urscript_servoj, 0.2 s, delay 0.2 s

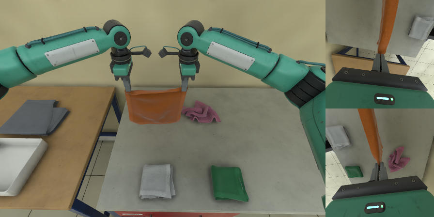R joints 88 26 -77 90 88 -102 -27, 623 -90 1106, 0 0 -100, 100 1 0, 4. L joints 95 33 -86 93 94 -96 -30, 619 143 1108, -1 0 -100, -100 0 1, 3. Torso joints 691. Base. Head 0 46. Camera 138 0 1483, 69 0 -72, 0 -100 0
servoj([1.5345, 0.4489, -1.3480, 1.5662, 1.5367, -1.7768, -0.4704]) # right
rq_move(246) # right
servoj([1.6515, 0.5816, -1.5068, 1.6277, 1.6470, -1.6731, -0.5200]) # left
rq_move(249) # left
set_torso([0.691])
set_base([0.000, 0.000, 0.0000])
set_head([-0.0016, 0.7989])

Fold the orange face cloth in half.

servoj([1.5342, 0.4493, -1.3478, 1.5668, 1.5366, -1.7768, -0.4682]) # right
rq_move(250) # right
servoj([1.6627, 0.5821, -1.5229, 1.6277, 1.6554, -1.6634, -0.5189]) # left
rq_move(253) # left
set_base([0.000, 0.000, 0.0001])
